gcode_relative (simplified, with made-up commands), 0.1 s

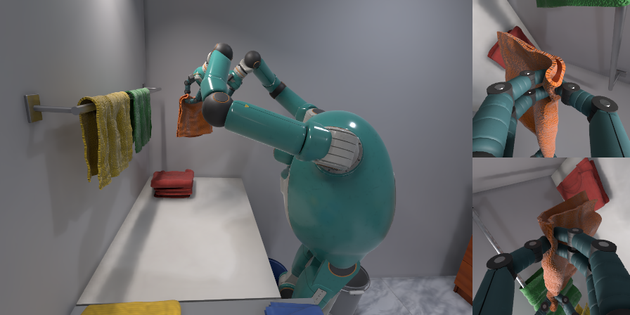R 492 -231 1267, 68 -2 -73, -70 26 -66, 0, tips 0 -7 143, 12 9 145, -12 9 146. L 557 -66 1270, 64 -30 -70, 65 -27 71, 0, tips 0 9 143, 12 -9 146, -12 -8 145. Base. Camera 170 946 1356, 16 -94 -29, -98 -19 6

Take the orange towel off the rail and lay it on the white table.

T1 G91 G1 X-5.7 Y7.4 Z-15.6 A0.8 B1.2 C-3.3 S0.0
T2 G91 G1 X4.7 Y4.2 Z-15.9 A1.6 B0.3 C-2.7 S0.0
